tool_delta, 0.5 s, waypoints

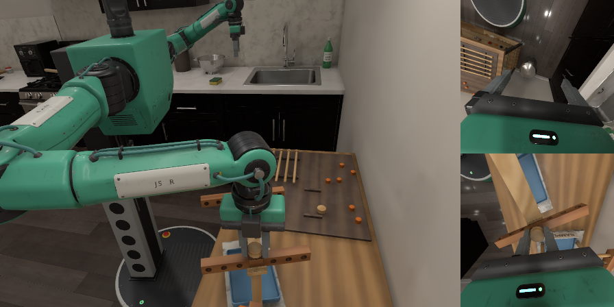R 15 441 374, 1 100 -2, 99 -1 -14, 29. L 13 265 1441, 0 100 0, 8 0 100, 110. Base. Camera 1504, -4 51 86, 100 8 0

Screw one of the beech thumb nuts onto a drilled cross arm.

R501500499501500575490 L500500500500500500500 B500500500
